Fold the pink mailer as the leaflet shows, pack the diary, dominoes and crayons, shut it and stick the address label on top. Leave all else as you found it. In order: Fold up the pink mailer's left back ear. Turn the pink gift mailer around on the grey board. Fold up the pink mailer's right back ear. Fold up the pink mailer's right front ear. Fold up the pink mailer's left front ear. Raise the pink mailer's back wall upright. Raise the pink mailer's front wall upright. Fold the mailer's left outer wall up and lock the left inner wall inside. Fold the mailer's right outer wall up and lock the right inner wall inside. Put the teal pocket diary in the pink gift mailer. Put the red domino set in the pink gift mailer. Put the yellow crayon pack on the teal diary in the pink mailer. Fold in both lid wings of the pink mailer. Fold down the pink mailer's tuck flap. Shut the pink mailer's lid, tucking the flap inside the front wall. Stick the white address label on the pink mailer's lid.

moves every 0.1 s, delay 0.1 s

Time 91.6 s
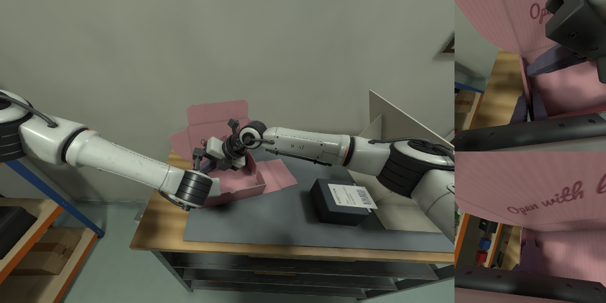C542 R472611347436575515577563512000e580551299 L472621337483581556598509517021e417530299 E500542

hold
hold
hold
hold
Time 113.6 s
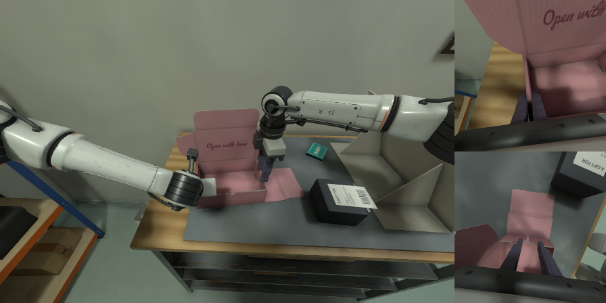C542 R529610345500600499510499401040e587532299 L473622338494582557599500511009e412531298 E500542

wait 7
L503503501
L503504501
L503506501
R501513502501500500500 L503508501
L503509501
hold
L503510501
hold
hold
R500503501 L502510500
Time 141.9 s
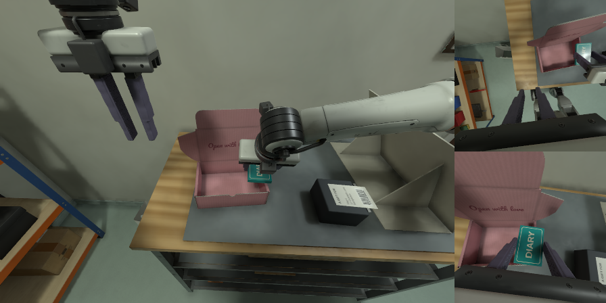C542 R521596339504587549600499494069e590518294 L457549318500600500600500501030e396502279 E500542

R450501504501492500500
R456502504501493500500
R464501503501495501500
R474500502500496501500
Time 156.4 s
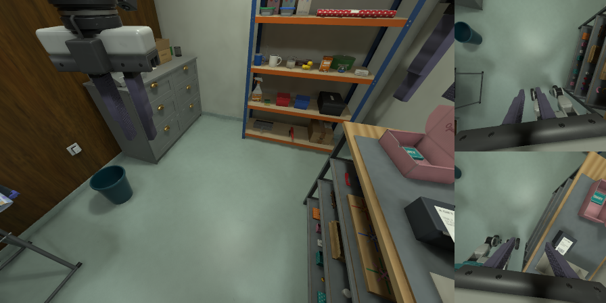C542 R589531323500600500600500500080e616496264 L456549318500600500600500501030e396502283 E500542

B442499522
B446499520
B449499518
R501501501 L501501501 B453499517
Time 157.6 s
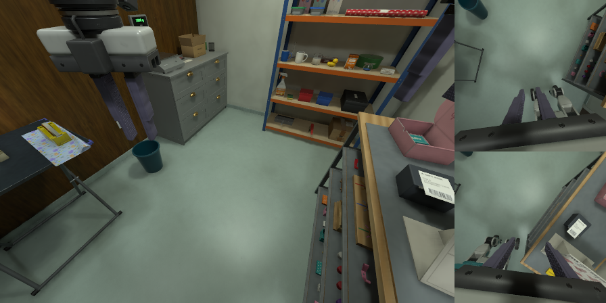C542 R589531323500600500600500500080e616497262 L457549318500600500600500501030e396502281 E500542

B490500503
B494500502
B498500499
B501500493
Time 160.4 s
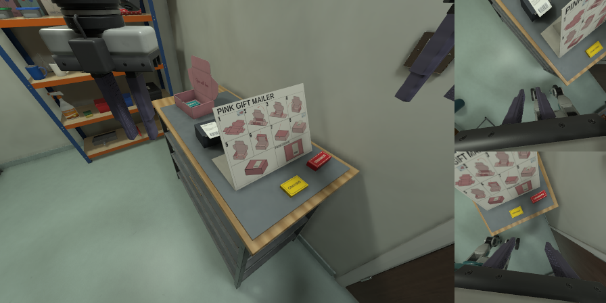C542 R589531323500600500600500500080e616497263 L457549318500600500600500500030e395502277 E500542

L499500499 B502500472
B501500481
R499500501 B501500490
L500500500500499500500
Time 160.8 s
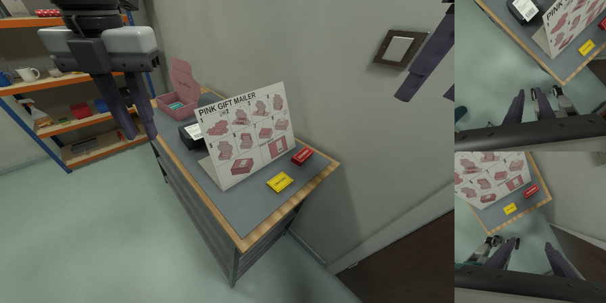C542 R589531323500600500600500500080e616497261 L457549318500600500600500500030e396502279 E500542

L499500500
hold
hold
R500500500
hold
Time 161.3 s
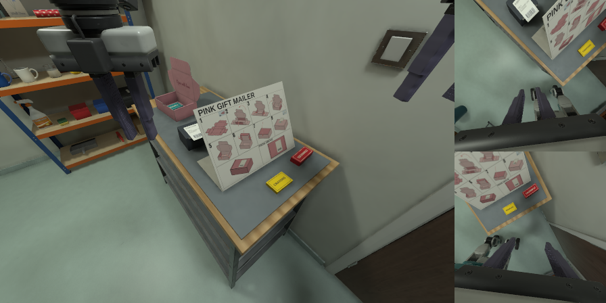C542 R589531323500600500600500500080e616497261 L457549318500600500600500501030e396502279 E500542

hold
L519512504498487496540
L538525509497474493540
L546530512496469492540
L546529512496468491540e518507515
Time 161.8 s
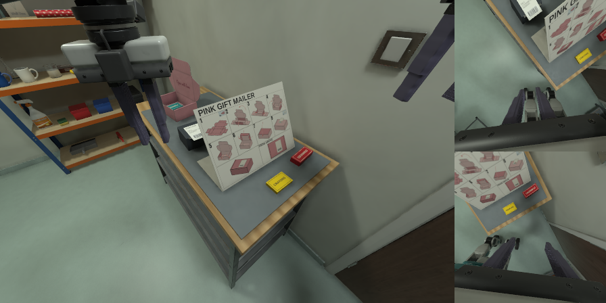C542 R589531323500600500600500500080e616497261 L465554320505600498598495519030e399503283 E500542

L546529512496468491540e517507513
L546529512496468491520e517508513
L546529513496468491500
L546529513497469491500
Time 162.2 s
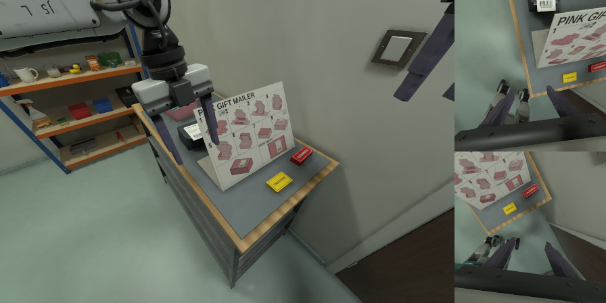C542 R589531323500600500600500500080e616497261 L484567325518598497577488563088e408506289 E500542

L545529513497469491500
L545528514497468491500
L545528515497468491500
L545529514497468490500e526506509
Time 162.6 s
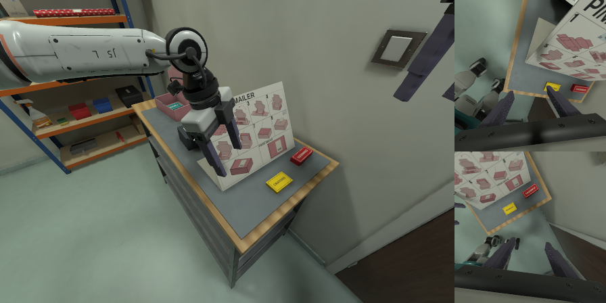C542 R589531323500600500600500500080e616497261 L504579331530595503538485591088e417511295 E500542

L545529514497468490500e529505508
L544528515497469491500e533505507
L544528515497469491500
L543528515497469491500
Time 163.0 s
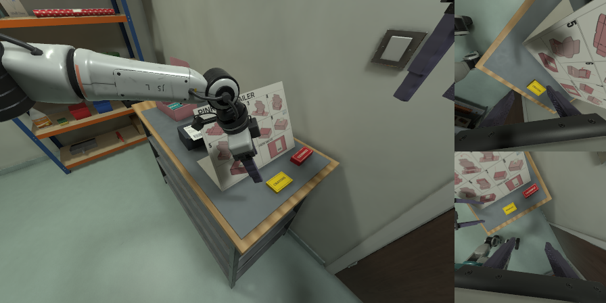C542 R589531323500600500600500500080e616497261 L523592337538591514490489599088e430514299 E500542

L539525514497471491500
L534521512498475493500
L525516509498481495500
L517511506499487496500
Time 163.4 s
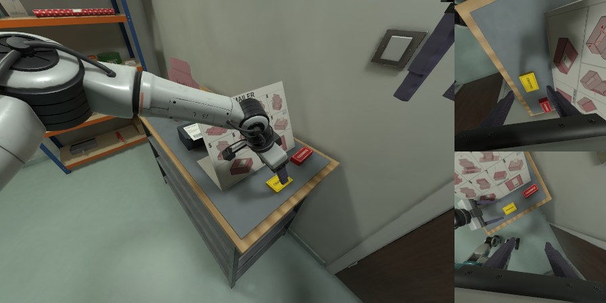C542 R589531323500600500600500500080e616496261 L540603342540588526449497586088e447517300 E500542

L508505504500493497500
L503501501
hold
hold
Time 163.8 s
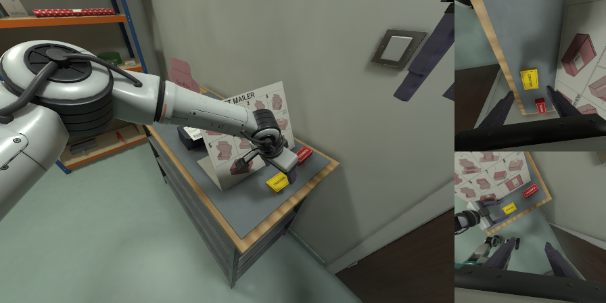C542 R589531323500600500600500500080e616496261 L544606344540587530439501579088e453518299 E500542

hold
L502511503500501501490
L504522505
L506528506500500500500
L506526506
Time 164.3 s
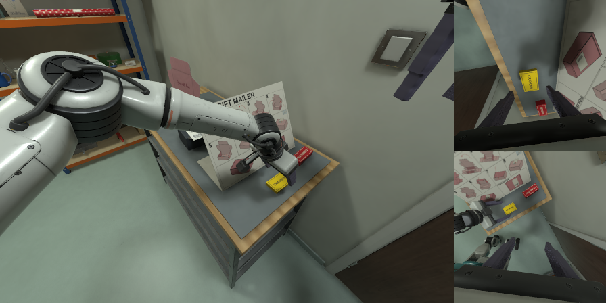C542 R589531323500600500600500500080e616497261 L545610345539587529440500580088e455522300 E500542

L505523504501500500500
L504520504
L504515503e503516500
L502511502e501515501
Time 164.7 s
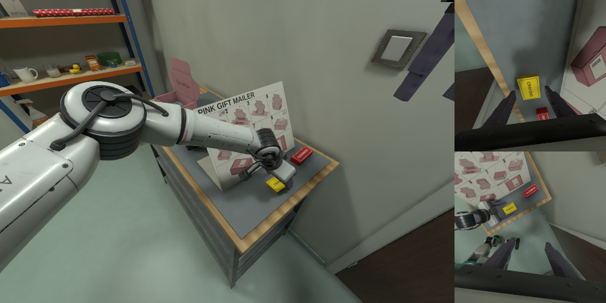C542 R589531323500600500600500500080e616496261 L548621347540587530440500580078e459530300 E500542

hold
hold
hold
L500500500
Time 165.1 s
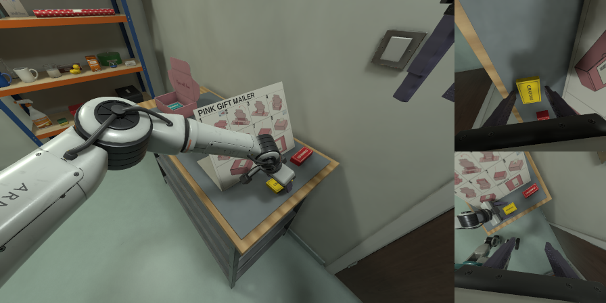C542 R589531323500600500600500500080e616497261 L548624348539587530440500580078e459534300 E500542

L500500500500500500493
hold
hold
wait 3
L500500500500500500493
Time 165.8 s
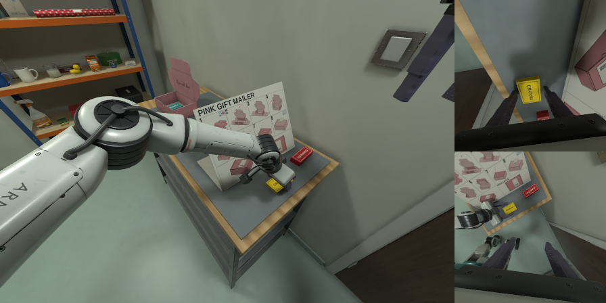C542 R589531323500600500600500500080e616497261 L548624348539587530440500580071e459534300 E500542

hold
L500500500500500500493
hold
L500500500500500500493
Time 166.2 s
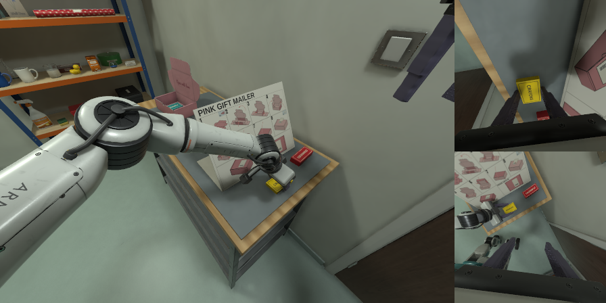C542 R589531323500600500600500500080e616497261 L548624348539587530440500580056e459534300 E500542

hold
hold
hold
R497518514503506498497 L500478501500496500493
R494536528507511497500 L499455502500492500500
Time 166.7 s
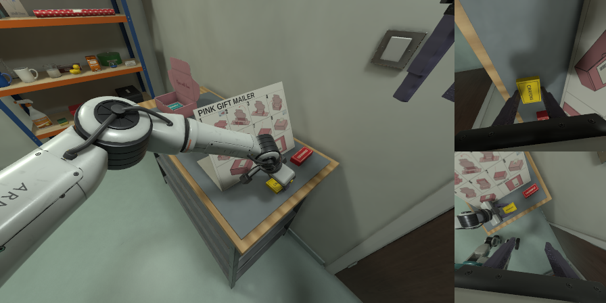C542 R589532324500600501600500499080e616497261 L548623348539587530439500579054e459534300 E500542

R494544533508513497500 L498446502500490500500
R494543533509514497500 L498448500500489500500
R493542533509514496500e496507511 L498448500500490500500
R493542533509513496500e494506513 L496450500499490500500
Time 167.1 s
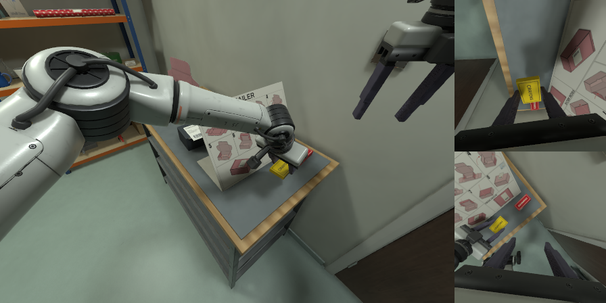C542 R586551338507599511598495479077e616501266 L547600348534586537428500569054e458520298 E500542

R493542533509513497500e492508516 L488455498499490500500
R493543533509514497500e490509518 L479462495500490500500
R493542532509514497500e487508520 L468470492500490500500
R493541532509513496500e484510523 L459476489500490500500
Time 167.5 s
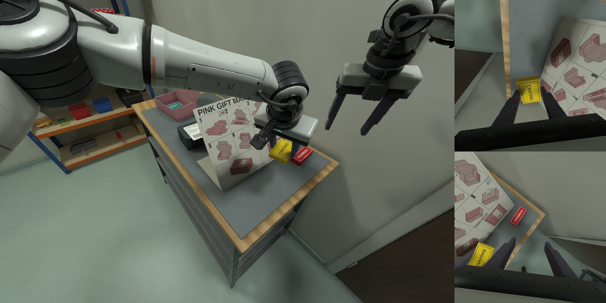C542 R583569352516597521591494459077e612504273 L541581347529586541418500557054e454506295 E500542

R494542533509513496500e481511524 L453480487500490501500
R494542533509514497500e478514526 L451481487499490501500
R494541533509514497500 L451482486499490501500
R494541532509513496500 L450482486499490501500
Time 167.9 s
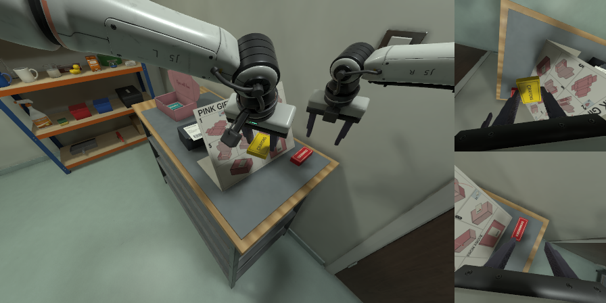C542 R580587366526593528580495440077e604509284 L521572341522586545410500544054e439494290 E500542

R494538529508512496500 L450482486499490500500e464480479
R495532525507511497500 L450483486499489500500e464483477
R497523519506508498500 L451482486500489501500e464487477
R498516513505505499500e491518508 L451482486500490501500e464490477
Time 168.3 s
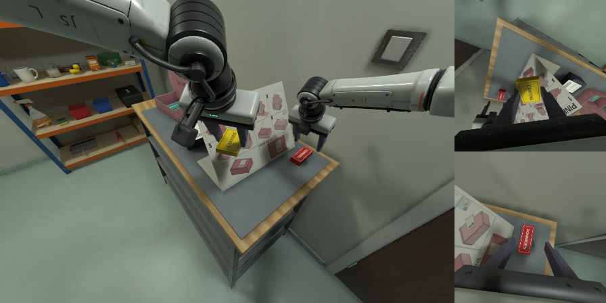C542 R578603377536588531569498427077e591518294 L500564335515586548405500530054e423485281 E500542

R499508507e498513504 L451482486499490501500e464492475
Re500506501 L450482486499490501500e464496473
L450482486499489501500e465499472
R500500499 L451482486499490501500e466501472
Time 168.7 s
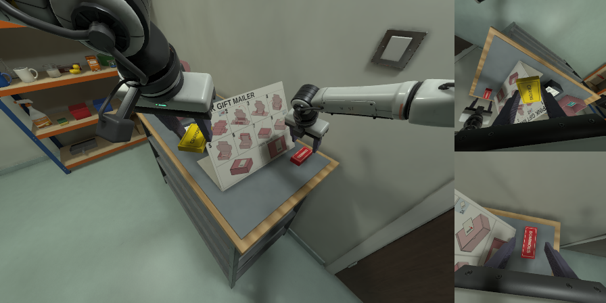C542 R577606380537587533566500425077e589523296 L478555328508586550401500516054e406482270 E500542

L455484487499491501500e470503474
L461486489500492500500
L471490492500493500500
L480493495499495501500
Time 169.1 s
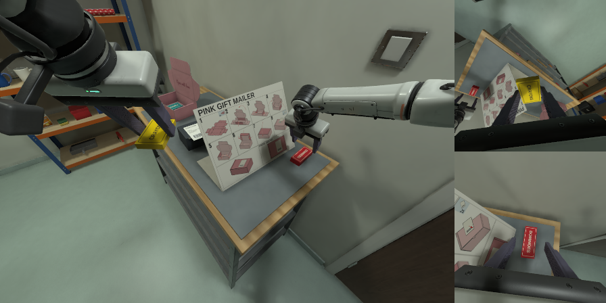C542 R577606380537587533566500425077e589523296 L460549323502586550400501503054e393484258 E500542

L490497498e494505499
L497499500
hold
hold
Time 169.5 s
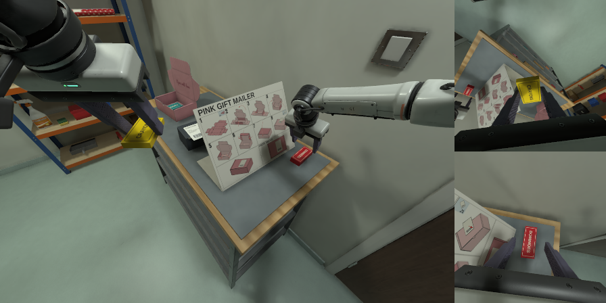C542 R577606380537587533566500425077e589523296 L456548322499587549400500500054e389486256 E500542

hold
R502511502500501499490
R504522504
R505528505
R505526504
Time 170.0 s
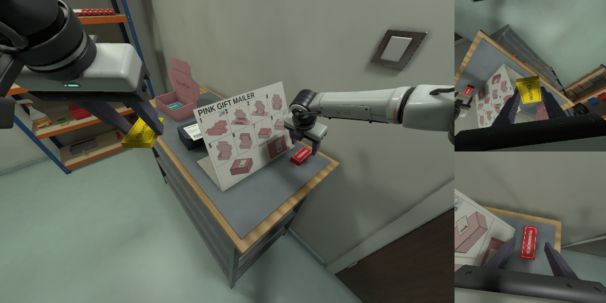C542 R578611381538586533566500425077e588526297 L456548322499587549400500500054e389486256 E500542

R504523504
R504520504
R503515503
R502511501
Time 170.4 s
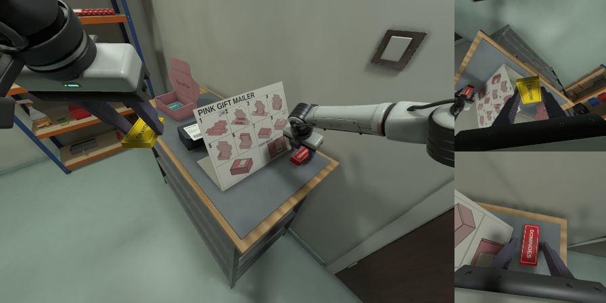C542 R580621382538586533566500425067e586533299 L456548322499587549400500500054e389486256 E500542

R501505501
hold
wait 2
R501500500500500500493
hold
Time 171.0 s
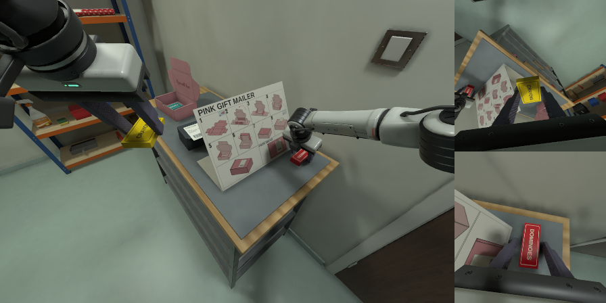C542 R581624383538586533566500425067e585535299 L456548322499587549400500500054e389486256 E500542

R500500500
hold
hold
R500500500500500500493
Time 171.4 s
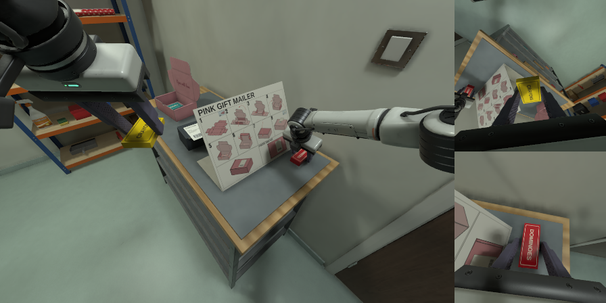C542 R581624383538586533566500425060e585535299 L456548322499587549400500500054e389486256 E500542

hold
R500500500500500500493
hold
R500500500500500500493
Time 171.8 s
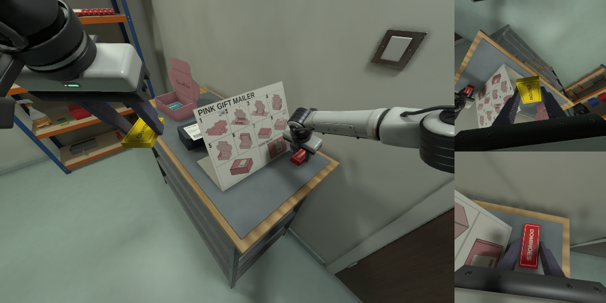C542 R581624383538586533566500425046e585535299 L456548322499587549400500500054e389486256 E500542

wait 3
R500500500500500500493
hold
hold
R500479500500496500500
R499457501500491500500
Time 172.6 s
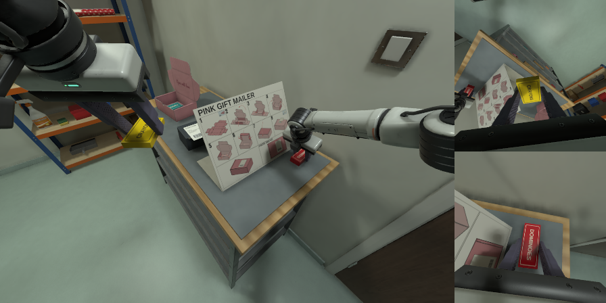C542 R581623383538587533566500425045e585535299 L456548322499587549400500500054e389486256 E500542

R499446501500490500500
R498448501500490500500
R499450501500490500500
R498451499500490500500
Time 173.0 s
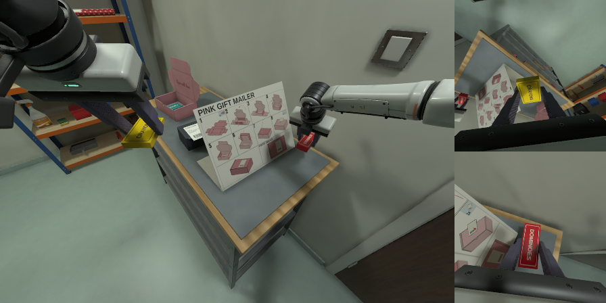C542 R580601383532586539577500436045e593523295 L456548322499587549400500500054e389486256 E500542

R495454494500490500500
R490459488500490500500e512476485
R486466479500490500500
R482471472500490500500
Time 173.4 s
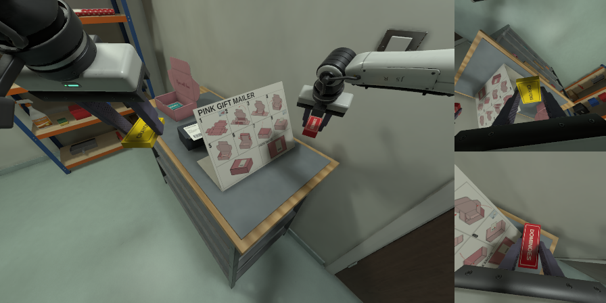C542 R577582379526586544586500449045e599513288 L456548322499587549400500500054e389486256 E500542

R479475467499490500500
R477477463499491500500
R476478462499491500500
R475478462500490500500
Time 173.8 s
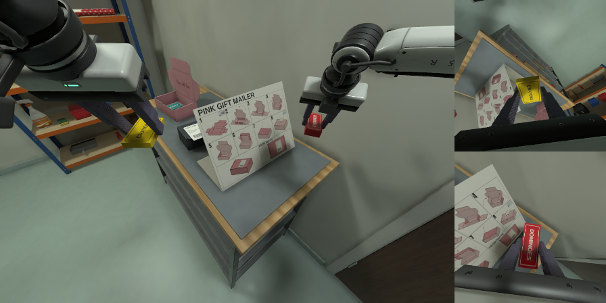C542 R568571364519586547593500462045e606506280 L456548322499587549400500500054e389486256 E500542

R476478461500490500500
R476479461499490500500
R475479462499490500500e506488485
R475478462499490500500e503487486
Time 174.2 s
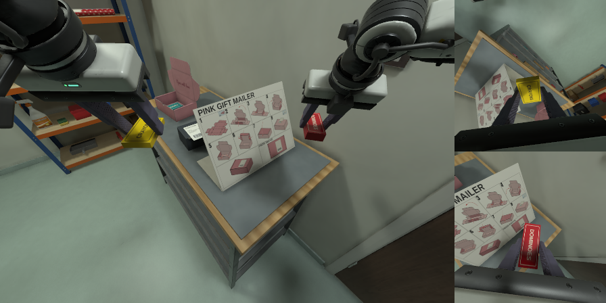C542 R558562348512586549597500477045e611502273 L456548322499587549400500500054e389486256 E500542

R475478461499490500500e503488487
R476479462499490500500e502489488
R478481466500491501500
R481483470499493501500
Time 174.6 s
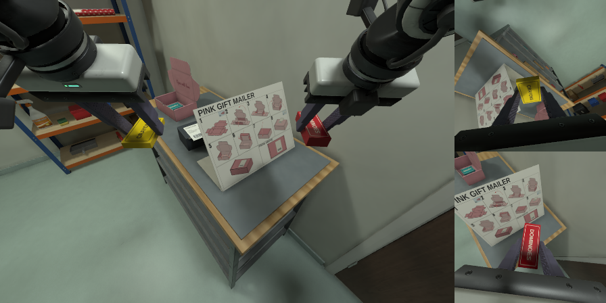C542 R547553331504586550600499492045e613497267 L456548322499587549400500500054e389486256 E500542

R485487477499495500500
R489491485500496500500
R494495492
hold
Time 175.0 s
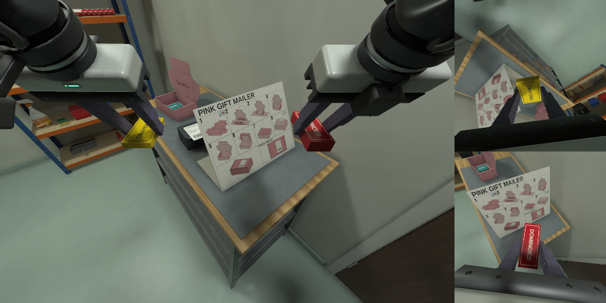C542 R542548322500586551600500500045e612494264 L456548322499587549400500500054e389486256 E500542

hold
hold
B500500502
R500500500 B499500508
B497500517
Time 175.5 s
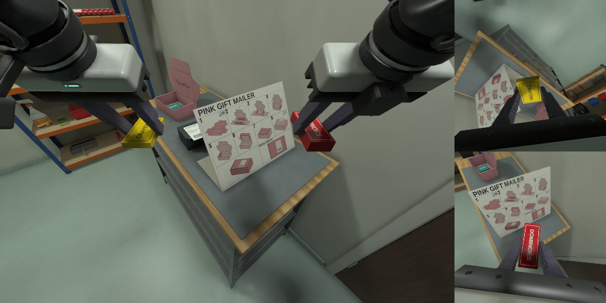C542 R542547322500586550600500500045e612494264 L456548322499587549400500500054e389486256 E500542

B495500526
R499499500 L499499499 B494500535
R499499500 B493500543
R499499500500499500500 L499500499 B492499551
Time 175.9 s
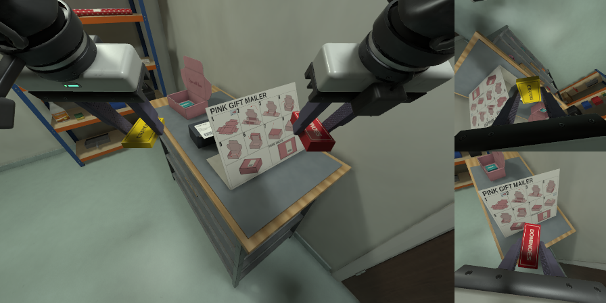C542 R541548322500586550600500500045e612494264 L456548322499587549400500500054e389486256 E500542

B491499557
B490499563
B489500569
R499500500 L499500500 B489500573
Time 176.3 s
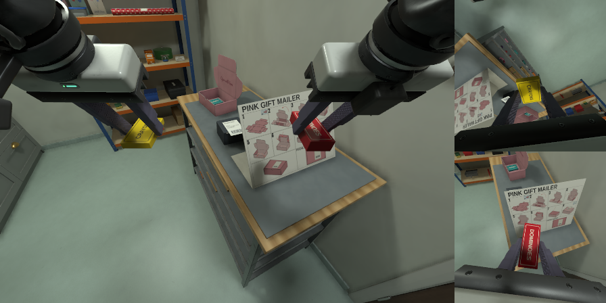C542 R541547322500586550600500501045e612494264 L456548322500587549400500500054e389486256 E500542

B488499577
B487499579
B487499581
B487499581
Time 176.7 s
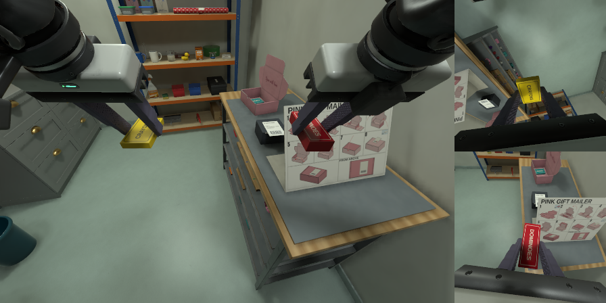C542 R541548322500587550600500501045e612494264 L456548322500587549400500500054e389486256 E500542

B487499581
B488499579
B488499577
B488499574
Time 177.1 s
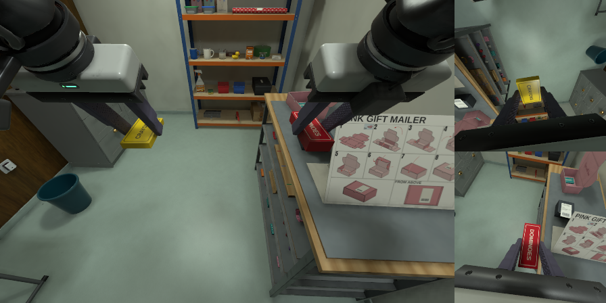C542 R541548322500586550600500501045e612494264 L456548322500587550400500500054e389486256 E500542

B489499569
B490499564
B491500558
B492500551
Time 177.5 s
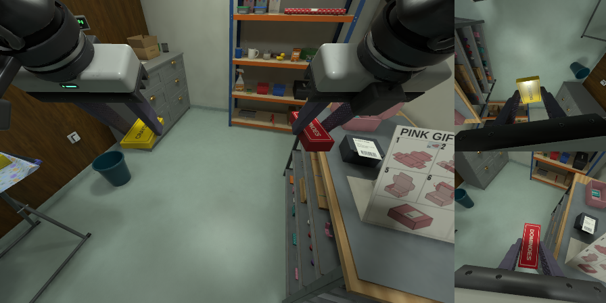C542 R541548322500586550600500501045e612494264 L456548322500587550400500500054e389486256 E500542

B493500543
B494500535
B496500527
R501499500 L501500501 B497500518
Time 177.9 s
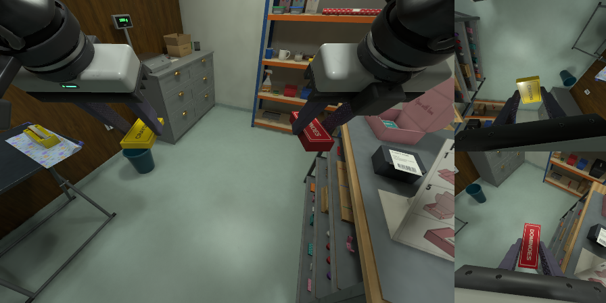C542 R541548322500586550600500501045e612494264 L456548322500587550400500500054e389486256 E500542

R502500500 L502500501 B499500509
B501500502
B504500498
B509500496
